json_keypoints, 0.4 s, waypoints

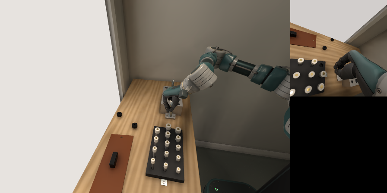R 549 -105 1014, -1 -1 -100, 86 -51 0, 0, tips 15 41 124, 24 51 125, 6 51 125, -10 40 62, -21 39 56. Base. Camera 583 391 1439, 13 -80 -59, -99 -15 -1
{"arm": {"points": [549.6, -103.8, 1134.1, 540.1, -99.5, 1014.1, 557.4, -109.6, 1014.1], "thumb": [15.0, 41.5, 124.0], "index": [24.3, 50.6, 125.3], "middle": [6.3, 50.7, 124.9], "ring": [-9.6, 40.2, 61.8], "little": [-20.7, 39.4, 56.0]}, "base": [0.0, 0.0, 0.000]}

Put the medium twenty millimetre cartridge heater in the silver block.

{"arm": {"points": [549.3, -89.8, 1118.7, 521.7, -75.9, 998.9, 574.9, -104.9, 998.6], "thumb": [15.0, 19.0, 124.6], "index": [24.4, 74.6, 125.5], "middle": [6.3, 74.4, 125.4], "ring": [-9.8, 40.1, 64.4], "little": [-20.9, 39.5, 59.0]}}
